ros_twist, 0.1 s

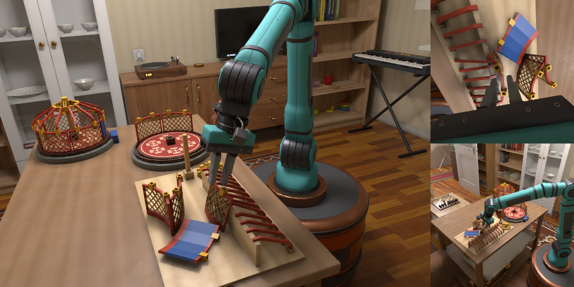R 753 -5 113, 22 -19 -96, 73 -62 29, 21. Base. Camera 1317 314 489, -80 -45 -40, -47 88 -6

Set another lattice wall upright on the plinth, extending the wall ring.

twist: {linear: {x: 0.006, y: -0.014, z: -0.041}, angular: {x: 0.00, y: 0.00, z: 0.00}}
gripper: {position: 0.021}
cmd_vel: {linear: {x: 0.000, y: 0.000}, angular: {z: 0.00}}
